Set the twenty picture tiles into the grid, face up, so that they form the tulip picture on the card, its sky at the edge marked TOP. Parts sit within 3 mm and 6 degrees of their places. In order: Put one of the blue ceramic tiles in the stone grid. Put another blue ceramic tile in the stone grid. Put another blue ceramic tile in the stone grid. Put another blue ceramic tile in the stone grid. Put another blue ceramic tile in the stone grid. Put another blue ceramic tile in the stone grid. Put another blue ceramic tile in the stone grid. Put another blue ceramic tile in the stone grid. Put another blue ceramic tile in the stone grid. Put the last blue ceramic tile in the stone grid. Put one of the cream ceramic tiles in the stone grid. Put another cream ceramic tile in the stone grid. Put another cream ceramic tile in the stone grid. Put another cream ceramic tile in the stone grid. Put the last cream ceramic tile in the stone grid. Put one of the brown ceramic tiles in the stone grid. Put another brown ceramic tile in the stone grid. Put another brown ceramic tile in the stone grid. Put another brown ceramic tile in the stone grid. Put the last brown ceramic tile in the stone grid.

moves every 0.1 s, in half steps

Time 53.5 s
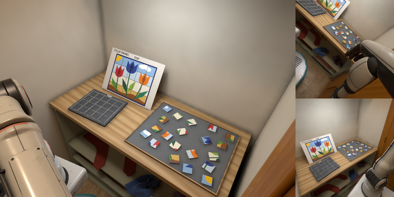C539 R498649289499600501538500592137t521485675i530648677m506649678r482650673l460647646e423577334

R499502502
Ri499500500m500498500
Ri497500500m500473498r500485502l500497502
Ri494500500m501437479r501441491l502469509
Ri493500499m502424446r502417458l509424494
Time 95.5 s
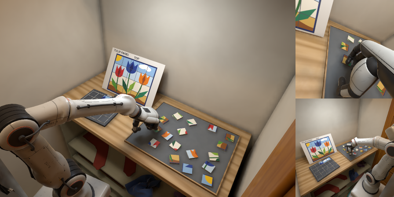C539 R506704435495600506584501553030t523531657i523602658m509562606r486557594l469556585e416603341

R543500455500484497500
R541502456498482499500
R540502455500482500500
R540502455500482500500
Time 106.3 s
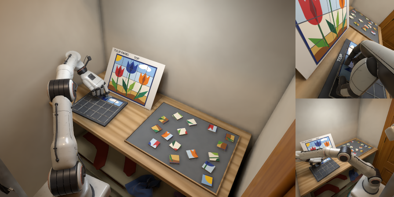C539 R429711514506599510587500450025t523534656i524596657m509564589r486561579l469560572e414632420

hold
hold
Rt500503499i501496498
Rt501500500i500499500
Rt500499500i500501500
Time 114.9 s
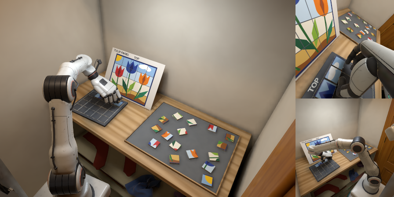C539 R453704491505599511588501453031t523531657i523602659m509562605r486557594l470555585e425611395

R578500422
R578500422498498499500
R578500422
R578500422
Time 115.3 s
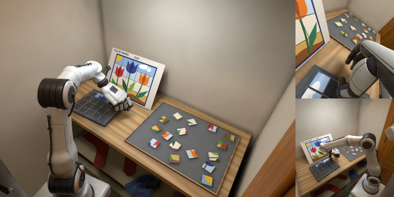C539 R470704474504599512589502455031t523531657i523602659m509562605r486557594l470555585e430605380

R578500422497500497500
R578500422498498496500
R578500422
R577500423
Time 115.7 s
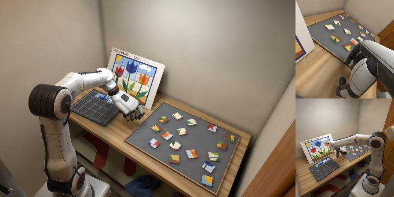C539 R487704457504599512590501456031t523531657i523602659m509562605r486557594l470555585e431602366

R579500423497498497500
R578500424
R578500422
R577500423498500496500
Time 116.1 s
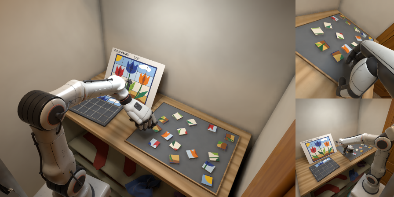C539 R502704442503599511591502458031t523531657i523602659m509562605r486557594l470555585e429601356

R578500424498498496500
R578500424
R578500422498500496500
R578500422498498496500
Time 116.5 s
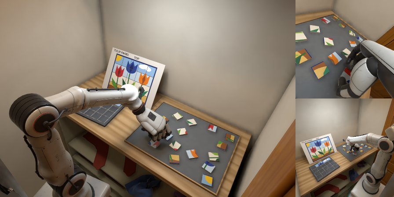C539 R521704423503599512591502459031t523531657i523602659m509562605r486557594l470555585e425601351

R577500423
R581500421498500496500
R578500424498500496500
R579498423498498496500
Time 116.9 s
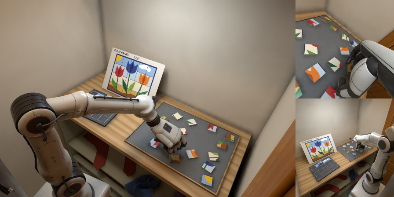C539 R538705407503599512592502461031t523531657i523602659m509562605r486557594l470555585e425601352

R578498422
R579500420
R578500424498500496500
R579500423497498497500
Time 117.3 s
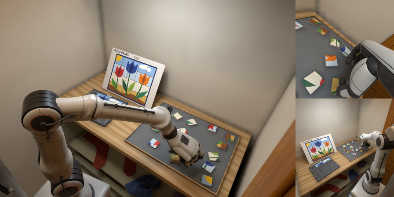C539 R552705392503599512593502462031t523531657i523602659m509562605r486557594l470555585e431601355

R579500420
R575500425498500496500
R568502434498500496500
R555508447
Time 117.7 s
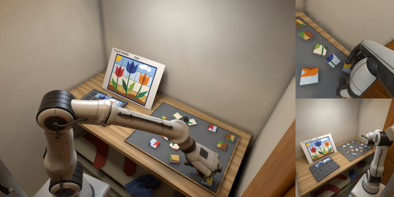C539 R570705375503599512593502464031t523531657i523602659m509562605r486557594l470555585e441602357

R542514459498500496500
R526514475
R514512486
R507506495498500499500
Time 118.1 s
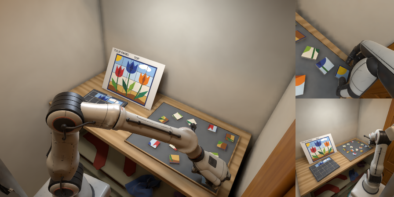C539 R577707368504599512593501464031t523531657i523602659m509562605r486557594l470555585e447603356

hold
hold
hold
hold
